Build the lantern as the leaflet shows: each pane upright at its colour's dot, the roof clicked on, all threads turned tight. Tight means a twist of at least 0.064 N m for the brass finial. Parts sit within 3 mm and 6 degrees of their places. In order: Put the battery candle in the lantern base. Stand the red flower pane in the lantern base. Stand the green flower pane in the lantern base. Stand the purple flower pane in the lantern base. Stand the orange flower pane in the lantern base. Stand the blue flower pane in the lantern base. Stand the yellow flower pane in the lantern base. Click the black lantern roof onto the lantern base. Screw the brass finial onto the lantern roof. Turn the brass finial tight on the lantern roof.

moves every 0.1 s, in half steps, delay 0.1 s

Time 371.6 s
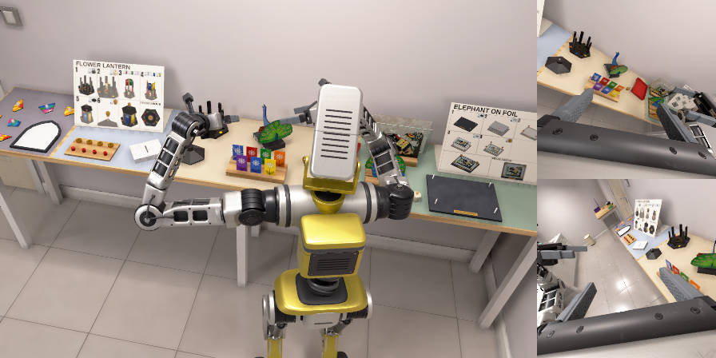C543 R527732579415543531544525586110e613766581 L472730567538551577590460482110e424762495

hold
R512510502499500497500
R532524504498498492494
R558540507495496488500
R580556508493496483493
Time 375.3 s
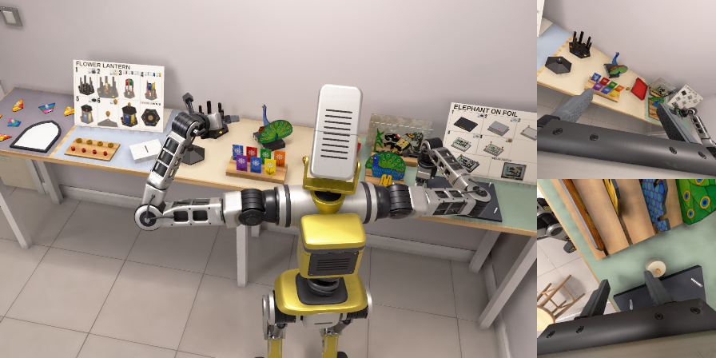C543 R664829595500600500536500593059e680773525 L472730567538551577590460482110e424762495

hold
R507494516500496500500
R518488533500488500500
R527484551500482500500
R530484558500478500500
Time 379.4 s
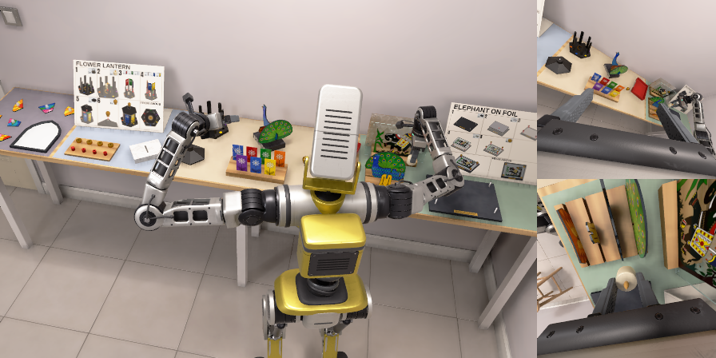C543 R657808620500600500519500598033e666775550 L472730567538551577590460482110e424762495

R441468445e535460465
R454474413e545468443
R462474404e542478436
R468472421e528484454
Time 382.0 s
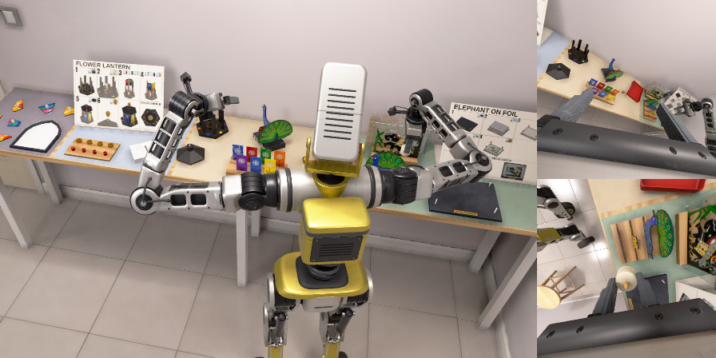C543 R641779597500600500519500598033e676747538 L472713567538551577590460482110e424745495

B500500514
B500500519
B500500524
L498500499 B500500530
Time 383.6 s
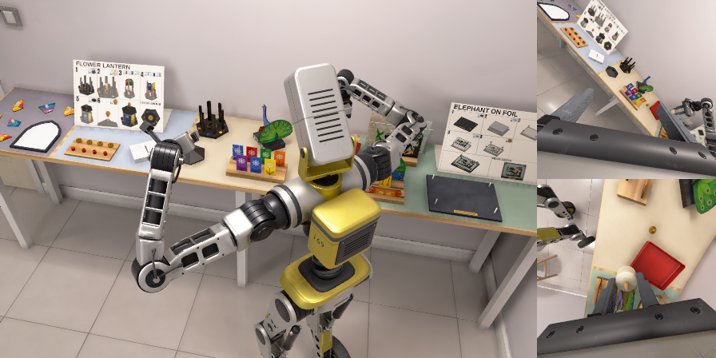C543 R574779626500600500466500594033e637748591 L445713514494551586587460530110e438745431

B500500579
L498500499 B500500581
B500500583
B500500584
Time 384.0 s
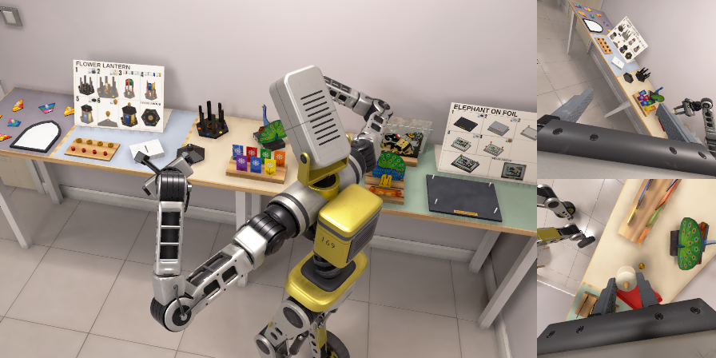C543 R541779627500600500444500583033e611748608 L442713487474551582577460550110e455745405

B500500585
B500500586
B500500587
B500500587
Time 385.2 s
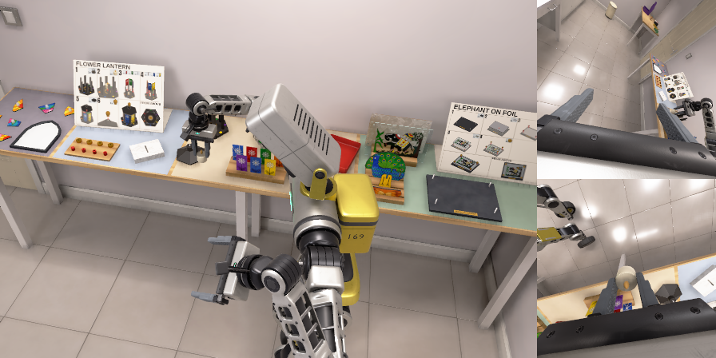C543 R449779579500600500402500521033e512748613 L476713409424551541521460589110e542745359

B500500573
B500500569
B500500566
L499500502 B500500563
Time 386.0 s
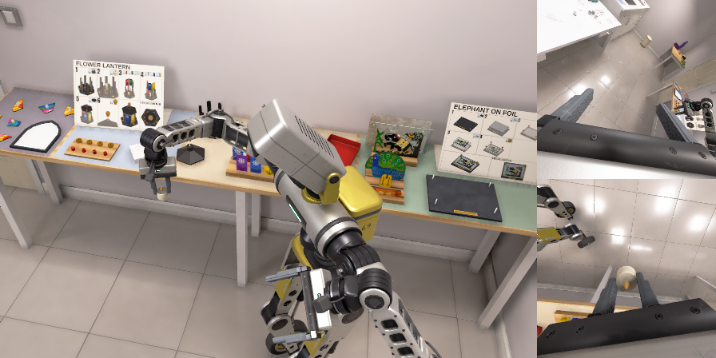C543 R423779531500600500402500481033e467748587 L513713385415551508485460590110e594745365

R499500502 B500500541
B500500537
B500500532
B500500527
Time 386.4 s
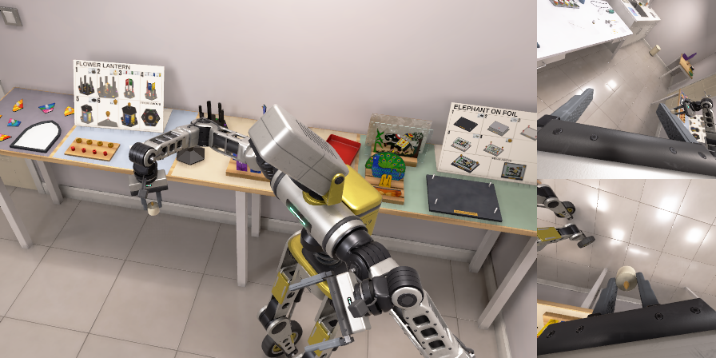C543 R419779515500600500405500470033e455747575 L526713381414551498474460588110e610745371

B500500522
L497500501 B500500517
R501500503500502500500 B500500511
B500500506
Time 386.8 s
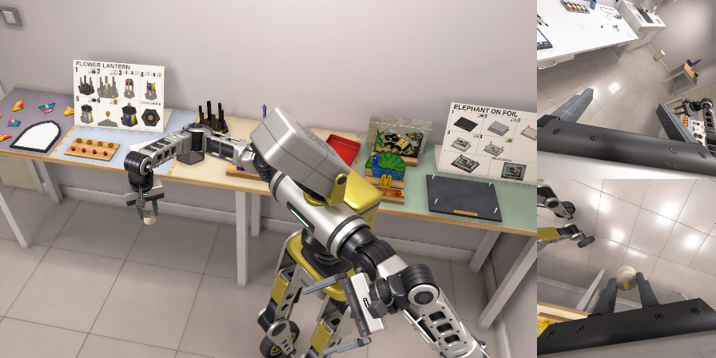C543 R418779507500600500407500464033e450747568 L532713379414551493469460586110e618745375

B501500501
B503500496
B506500490
B509500485
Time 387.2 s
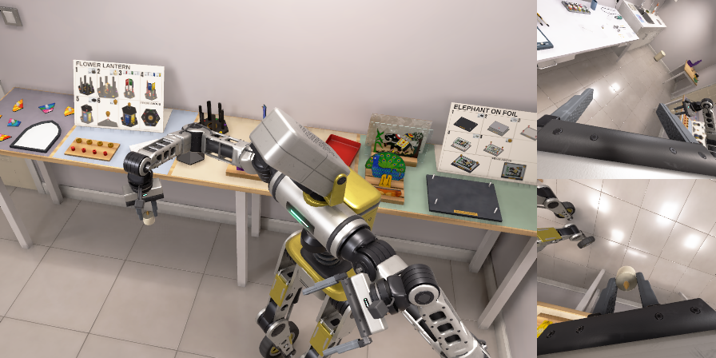C543 R417779507500600500406500465033e449747567 L531713379414551493469460586110e618745375

B512500481
B516500476
R500500500 B519499471
B522499466
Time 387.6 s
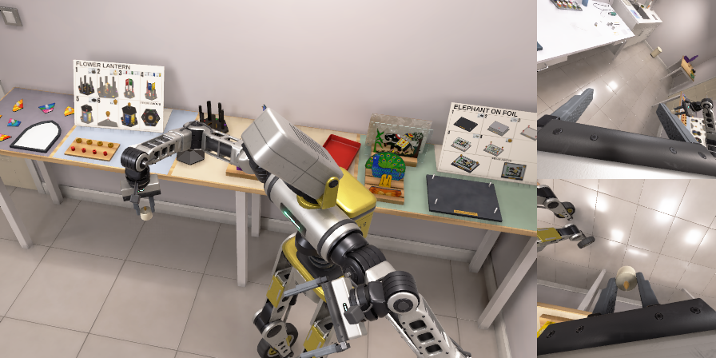C543 R414779513500600500404500471033e450747570 L520713377414551498474460588110e608745369

R499500502 L497500501 B524499462
B527499458
B530499453
L497500501 B533499449
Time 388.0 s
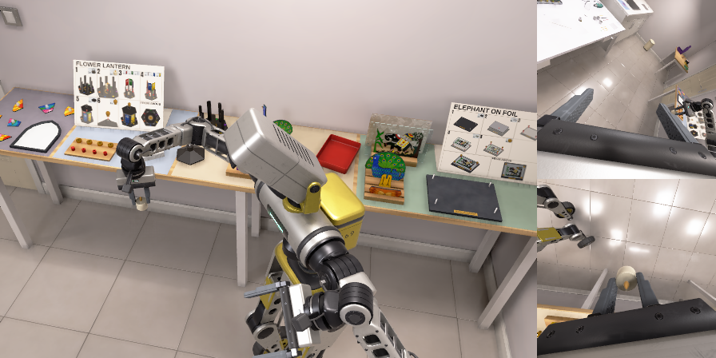C543 R409779523500600500402500483033e451747576 L497713376415551509485460590110e585745358

B535498445
B538498441
R501500503 B540498438
B542497435
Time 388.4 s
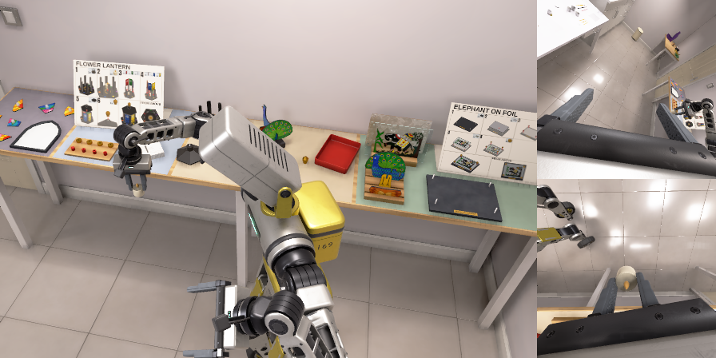C543 R403779540500600500400500500033e453747584 L465713380417551523501460592110e550744347

B544497431
B546497428
B548497425
B550496423
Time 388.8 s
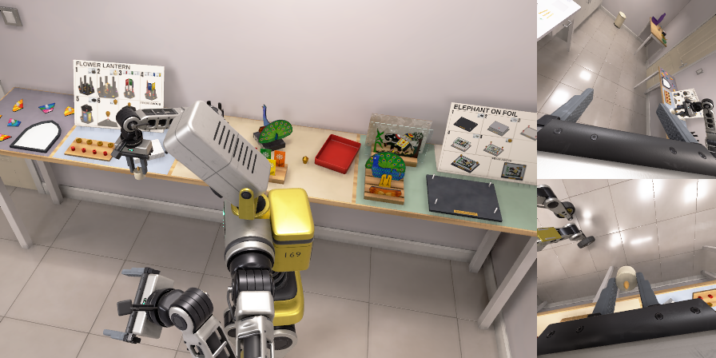C543 R400779561500600500402500521033e459747593 L427713391424551540520460589110e505744341

L499500502 B551496421
B552496419
B553496417
B554496416
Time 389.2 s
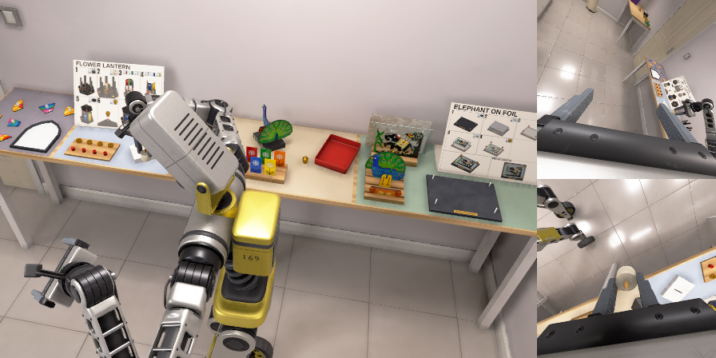C543 R402779585500600500410500544033e467747602 L387713414436551557541460582110e451744346

B554496415
B555496414
B555496413
B556495413
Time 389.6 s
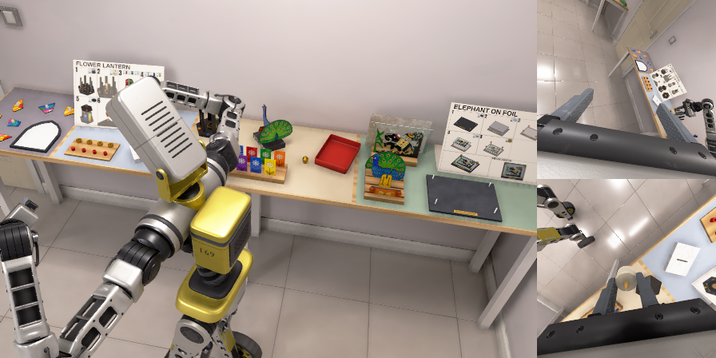C543 R411779609500600500424500565033e478747609 L353713448453551572561460569110e398744366

B556495413
B556496414
B555496414
B554496415
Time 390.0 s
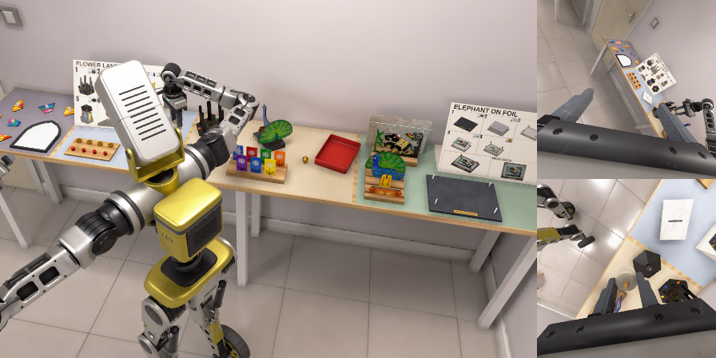C543 R426779631500600500444500583033e490747613 L327713490473551581576460551110e349744400

B553496416
B553496417
B552496419
B551496421
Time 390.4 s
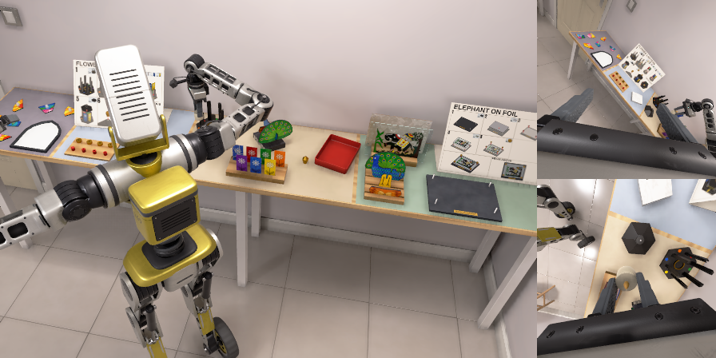C543 R445779647500600500466500594033e503747614 L314713536494551586587460530110e313744443

B549496423
B547497426
B546497429
B544497432
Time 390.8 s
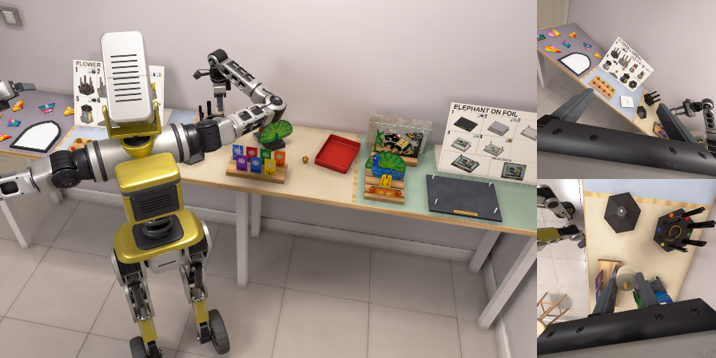C543 R466779657500600500489500599033e515747612 L313713579514551585591460509110e290744490

B542498434
B540498438
B537498442
B535498446
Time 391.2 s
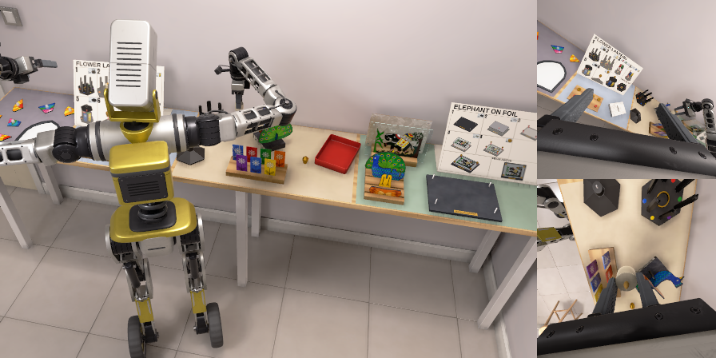C543 R484779662500600500508500600033e524747608 L320713615530551580591460491110e279744533

R500500500 B532499449
B530499453
B527499458
B524499462
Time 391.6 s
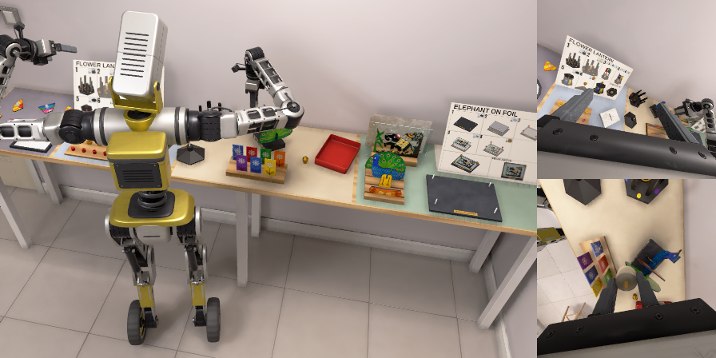C543 R499779664500600500523500597033e531747604 L329713641542551575589460478110e277744568

R500500500 L499500497 B521499467
B519499472
B516500476
B512500481
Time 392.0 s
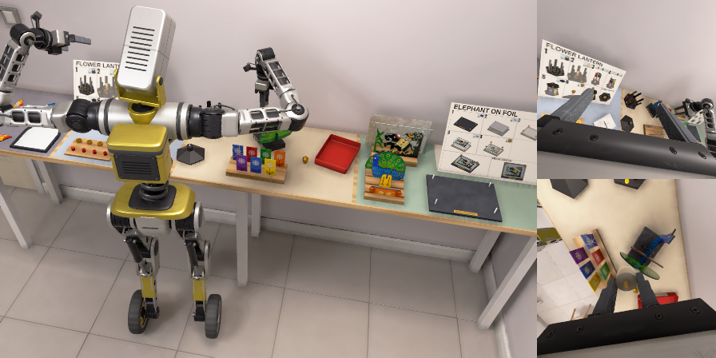C543 R509779663500600500532500595033e535747601 L338713657549551571586460469110e279745591

B508500486
R498498499 L499498497 B506500491
hold
R499500502
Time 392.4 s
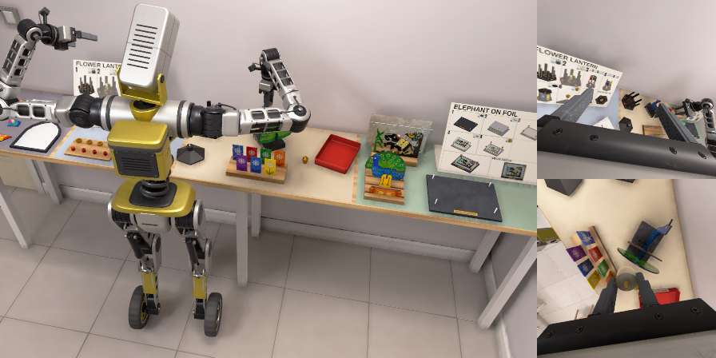C543 R513779663500600500536500593033e536747599 L341713663552551569585460466110e280745601

hold
hold
L500500500
hold
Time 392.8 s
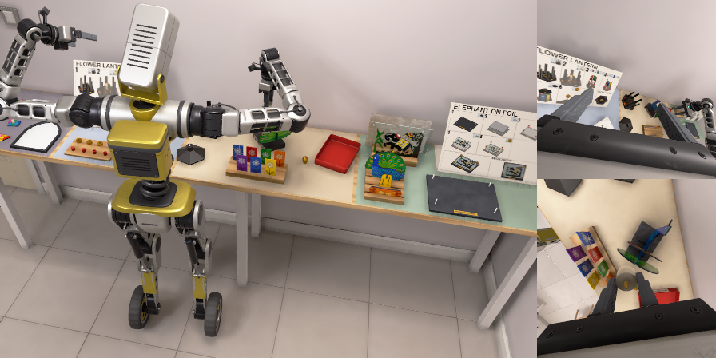C543 R512779663500600500536500593033e536747599 L341713663551551569585460466110e280745601

hold
R483506511
R461514524500498500500
R438522539500496500500e482510549
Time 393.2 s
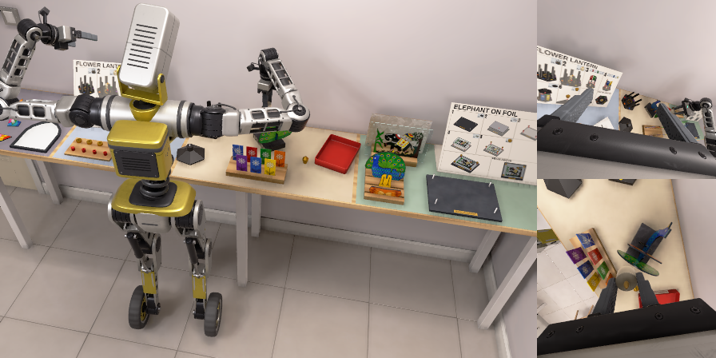C543 R510780665500600500536500593033e536748601 L341713663551551569585460466110e280745601

R423526549500496500500e475502562
R416528554500496500500e469502570
R416528554500496500500e460510574
R416526554502496501500e453516573
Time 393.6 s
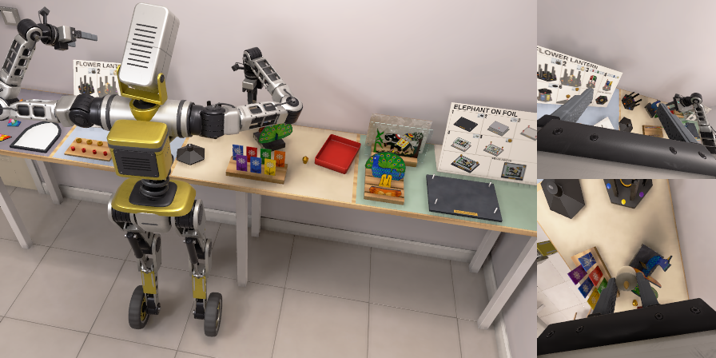C543 R493786675500600499533501594033e530749614 L341713663551551569585460466110e280745601

R414526553502496501500e448516570
R414528553502494501500e442514568
R416528554
R416528554502496501500
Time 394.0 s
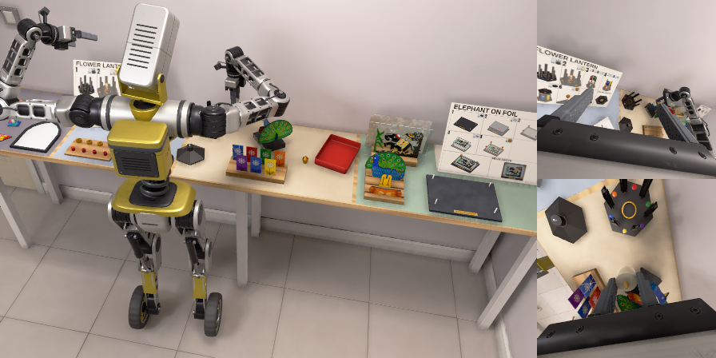C543 R475791687500600500529500596033e519753629 L341713663551551569585460466110e280745601

R414530553500496500500
R416532554501496498500
R419532552503496499500
R433530543502496501500
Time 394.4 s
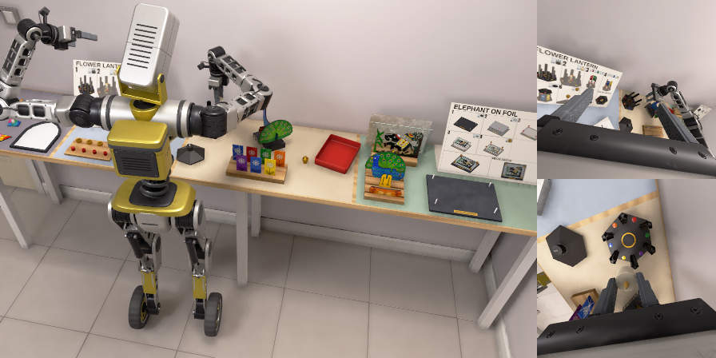C543 R456798698500600499527501596033e503755642 L341713663551551569585460466110e280745601

R450528532502496501500
R473524517
R490518506
R497510501
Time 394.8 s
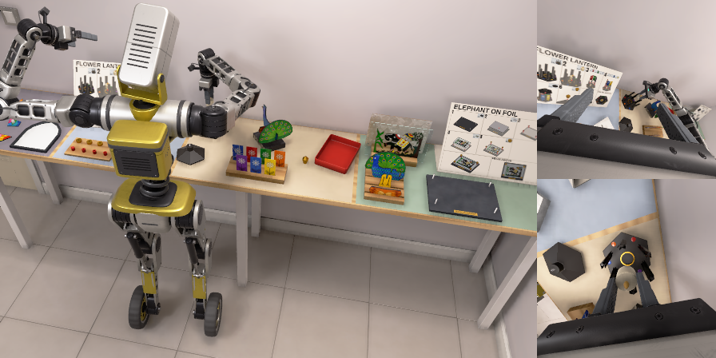C543 R447804704500600500525500597033e491756647 L341713663551551569585460466110e280745601

R500506500
hold
hold
hold
R505510503
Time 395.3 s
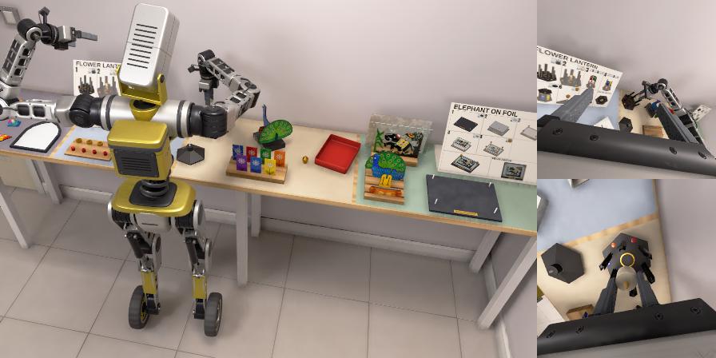C543 R447805704500600500525500597033e491757647 L341713663552551569585460466110e280745601

R508526502498500499500
R506552501
R502572501
R500584500
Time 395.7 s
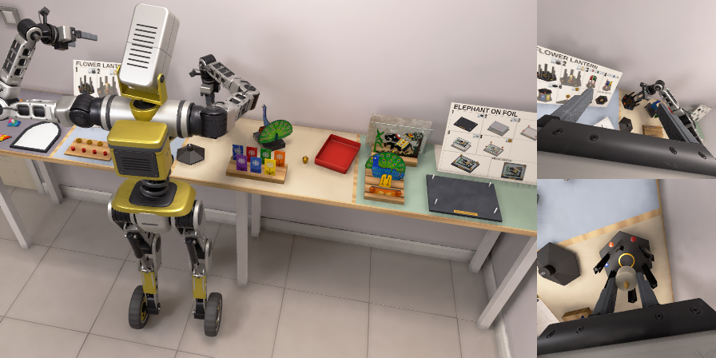C543 R448813705500600499525501597033e491759647 L341713663552551569585460466110e280745601

R500584500
R500572500
R500554500
R500536500
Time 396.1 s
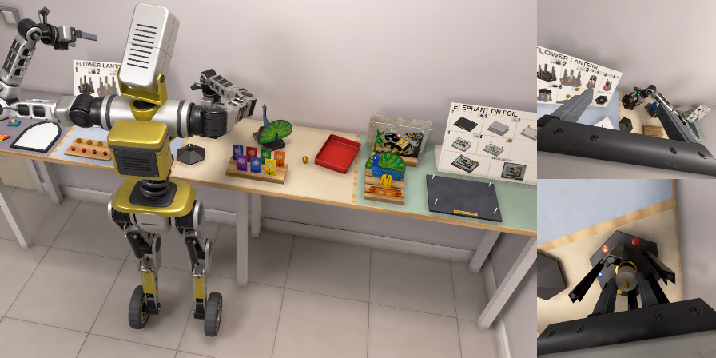C543 R448830705500600499525501597033e488766645 L341713663551551569585460466110e280745601

R500524500
R500512500
hold
hold
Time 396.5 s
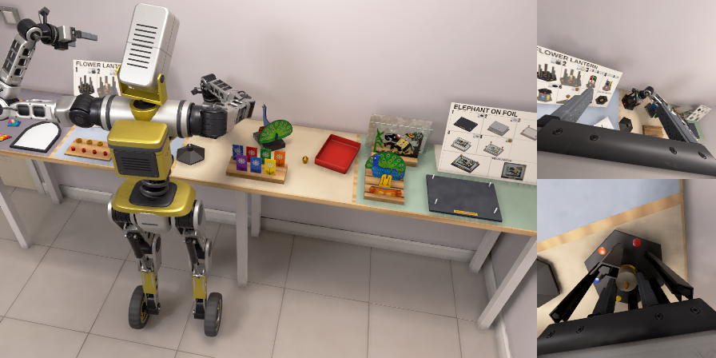C543 R448834705500600500525500597033e487768645 L341713663551551569585460466110e280745601

R500500500500500500514
hold
hold
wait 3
R499476502
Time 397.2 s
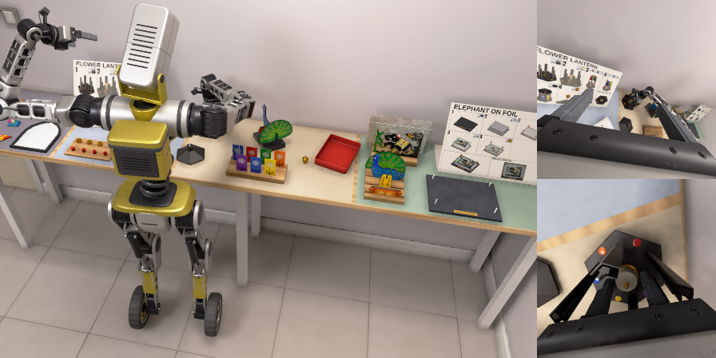C543 R448834705500600500525500597047e487768645 L341713663552551569585460466110e280745601

R499448502
R500418500
R502404496
R505412491501500503500
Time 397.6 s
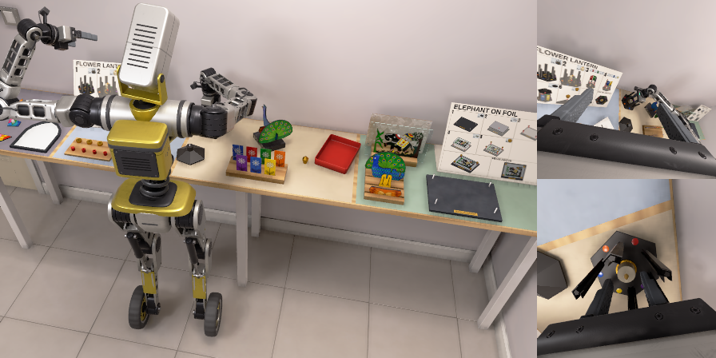C543 R448824705500600500525500597047e489764646 L341713663552551569585460466110e280745601

R512434482501498507495
R530456457502498513500
R547470435504498518494
R560482419505498521500e602518422
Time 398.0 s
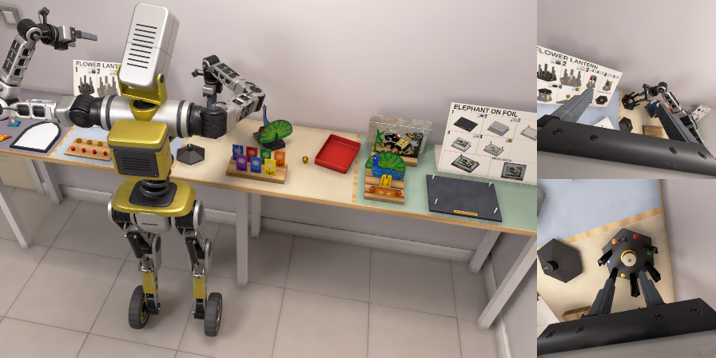C543 R451808700495600501524500597042e499759643 L341713663552551569585460466110e280745601

R563488414504498523496
R562494413504498523500
R562498413504498523496
R562500411504496523500
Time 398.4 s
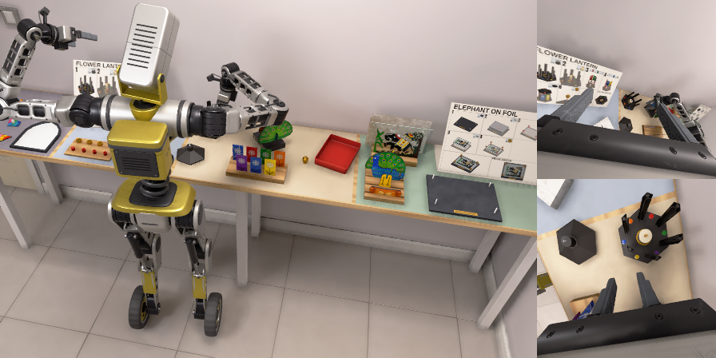C543 R464805682480598505523499597035e521762624 L341713663552551569585460466110e280745601

R562500411504496523497
R562502413504498523500
R563504414504498523496
R563506414504498523500
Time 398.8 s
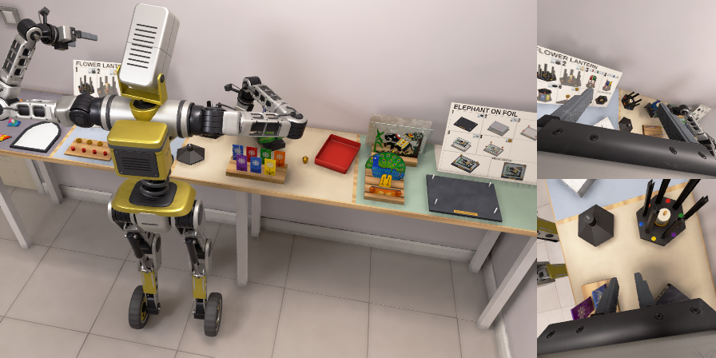C543 R478805663464593508521500598028e535755597 L341713663552551569585460466110e280745601

R562508416504498523500
R555512425503498520500
R544514440503498515500
R525518466501498510500
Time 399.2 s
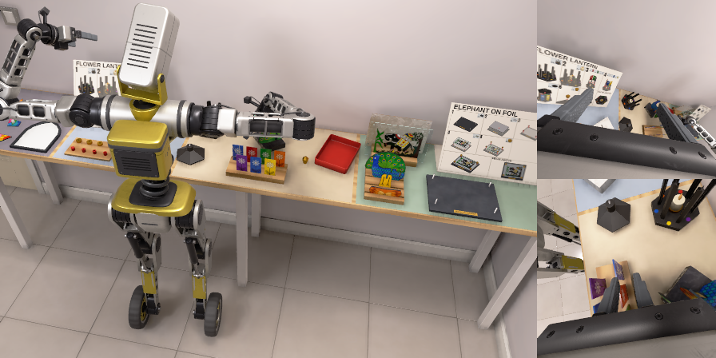C543 R491807645449585510519500598024e539737574 L341713663552551569585460466110e280745601

R509518487500498504497
R502514496
R501508498
R500504500
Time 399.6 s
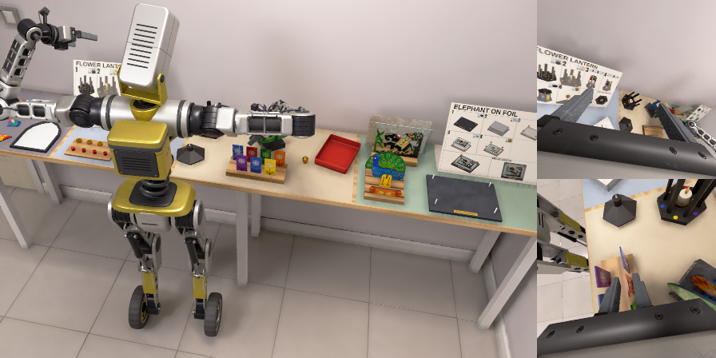C543 R494810641445583510518500598021e538734571 L341713663552551569585460466110e280745601

hold
hold
hold
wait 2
R500516500
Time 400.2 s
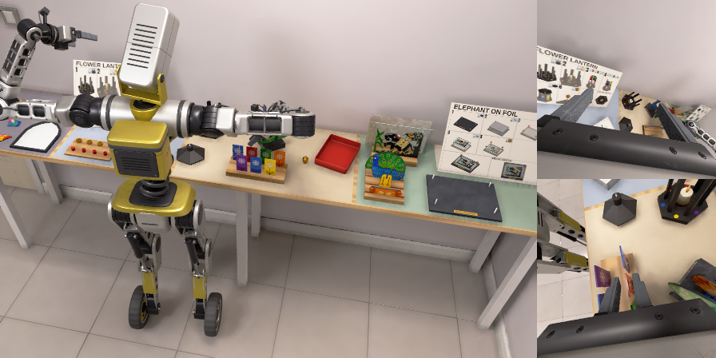C543 R494811641445583510518500598021e539734571 L341713663551551569585460466110e280745601

R500534500
R500540500
R500536500
R500524500
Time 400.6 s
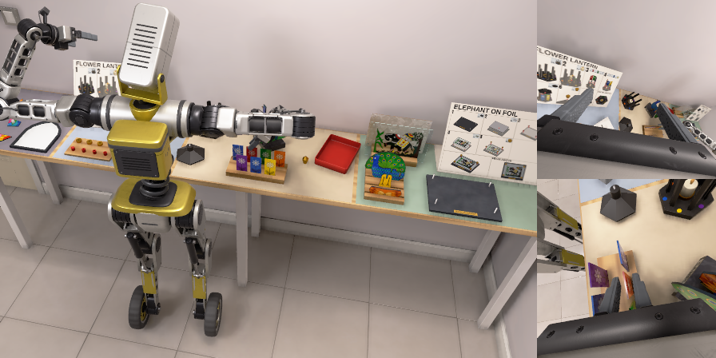C543 R494817641445583510518500598021e539736573 L341713663551551569585460466110e280745601

hold
R500500500
R498498499500500500479
hold
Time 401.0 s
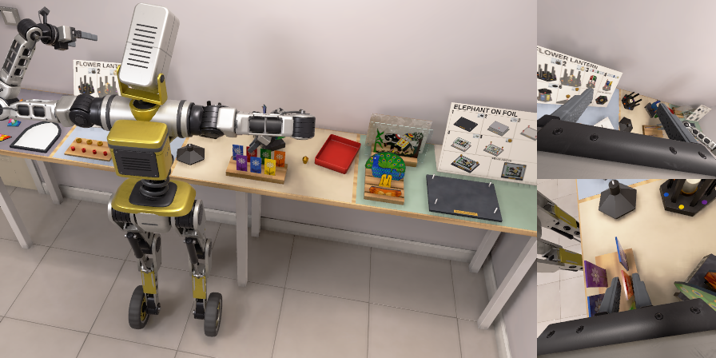C543 R494819641445583510518500598020e539738574 L341713663551551569585460466110e280745601

R500500500
hold
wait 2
R500476500
R500450500
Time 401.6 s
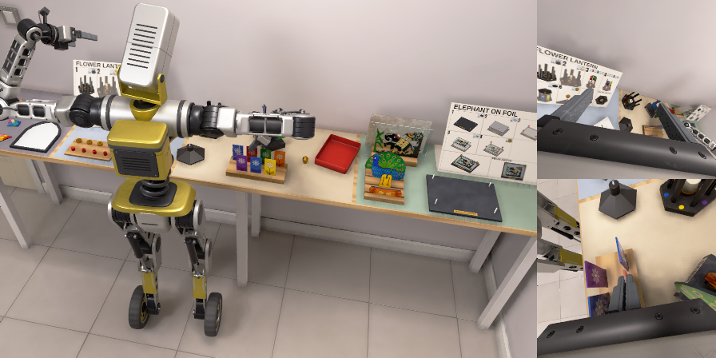C543 R494819641445583510518500598001e539738574 L341713663551551569585460466110e280745601

R500422500
R500404500
R500402500e493472467
R496410503e495486477
